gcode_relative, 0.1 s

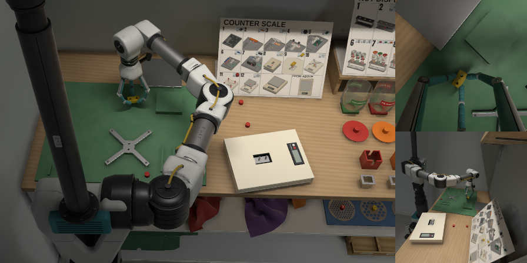R 649 -62 831, 0 0 -100, -98 -20 0, 27, tips 0 -20 201, 16 11 200, -16 11 200. Base. Camera -463 -222 2161, 59 -5 -81, -2 -100 5

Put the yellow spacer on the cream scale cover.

G91 G1 X-0.3 Y0.0 Z1.1 A0.0 B0.0 C0.0 S12.1
